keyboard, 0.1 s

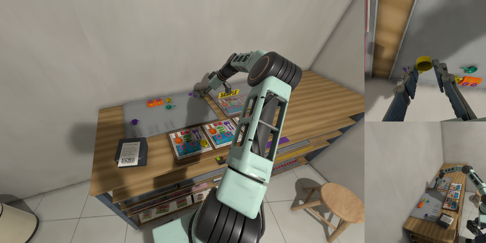R 126 522 761, -44 85 29, -54 1 -84, 33. Base. Camera 603, 0 70 71, 100 0 0

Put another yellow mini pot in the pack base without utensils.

> d25 r1 s16 e1 x6
